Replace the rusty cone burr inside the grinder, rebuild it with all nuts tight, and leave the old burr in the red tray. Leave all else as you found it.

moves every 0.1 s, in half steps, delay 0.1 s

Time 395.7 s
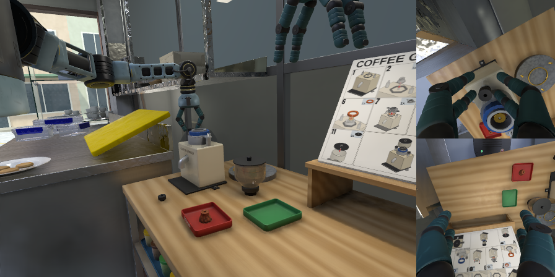C511 R543485347500600500463500593112t519434631i519566631m481566631r481434631e508453283 L479531481498600508594499534035t519526631i519474631m481476631r481524631e411477442

L482498487500368500500t500499500
L483498485500368500500t500499500i500501500
L487498482498368500500t500499500i500501500
L489498482498376500500t500499500i500502500
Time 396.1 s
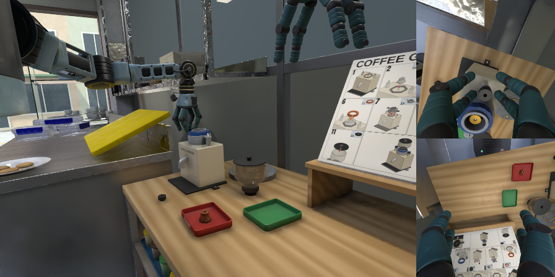C511 R543485347500600500463500593112t519434631i519566631m481566631r481434631e508453283 L476531479494600504550499587033t519525631i519475631m481476631r481524631e411477442

L493498485498412500500t500499500
L496498490
L497498494500486502500
hold
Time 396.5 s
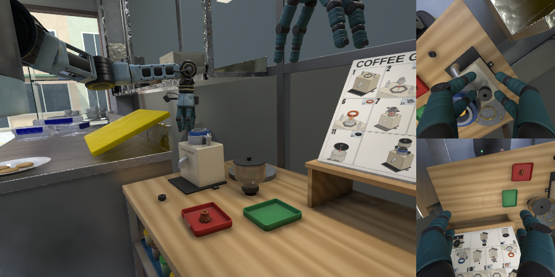C511 R543485347500600500463500593112t519434631i519566631m481566631r481434631e508453283 L476531478492600501513500599031t519524631i519477631m481476631r481524631e411478442

hold
L500498498500502500500t500494500i500506500m500505500r500495500
L500498498500506500500t500496499i500505498m500504499r500496499
L500498498500510500500t500487496i500519493m500518494r500482494
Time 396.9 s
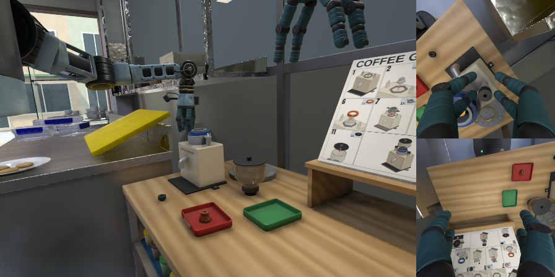C511 R543485347500600500463500593112t519434631i519566631m481566631r481434631e508453283 L476531478492600501515500599022t519519631i519481631m481480630r481520630e412478442

L498498498502516500500t500495500i500505500m500504500r500496500
L500498502502532500500m500498501r500503501
L501496506500552500500t500499502i500498503m500497501
L503498508500572500500t500496498i500506498m500509497r500491497
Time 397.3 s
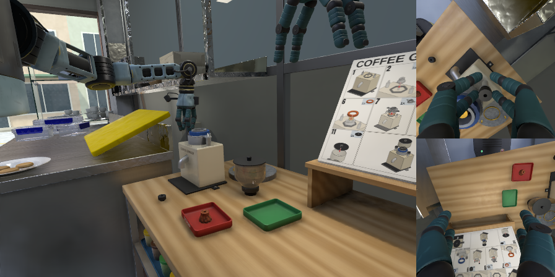C511 R543485347500600500463500593112t519434631i519566631m481566631r481434631e508453283 L476531479492600503536500593012t519514631i519486631m481479631r481520631e412478442

L506498509500586500500t500485492i500523488m500527488r500474489
L506498509500594500500t500477486i500535476m500540476r500461477
L507498507500596500500t500479487i500531476m500541473r500461474
L509498505500596498500t500488493i500520486m500534481r500468482
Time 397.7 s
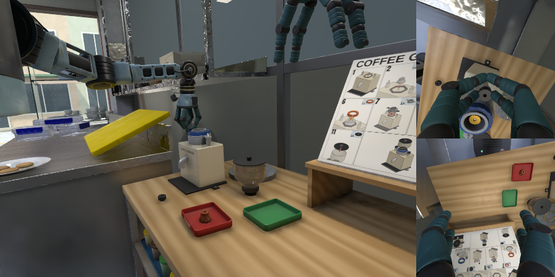C511 R544485347500600500463500593112t519434631i519566631m481566631r481434631e508453283 L478531481494600506580501560000t519507627i519497626m481482630r481516630e412477442

L511496504502596498500t500494497i500511493m500526488r500476489
L511496502502596498500t500501500i500502498m500517493r500485494
L512496500502596500500t500507502i500493502m500507498r500494498
L512498498500596500500t500509503i500489503m500503499r500498499
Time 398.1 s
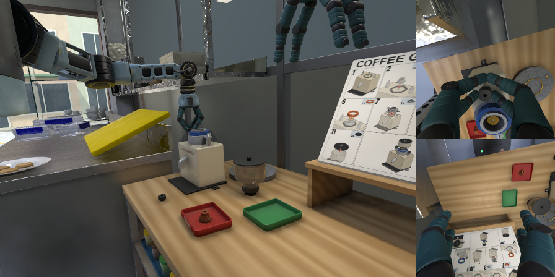C511 R543485347500600500463500593112t519434631i519566631m481566631r481434631e508453283 L480531482500600508600500505001t519511628i519494626m481481631r481518630e411477442

L514498498500596500500t500507503i500490504
L511498494500596500500t500493497i500508496m500519492r500481492
L511498492502596500500t500480490i500527484m500534481r500466482
L510498488500596500500t500475486i500534476m500541474r500459474
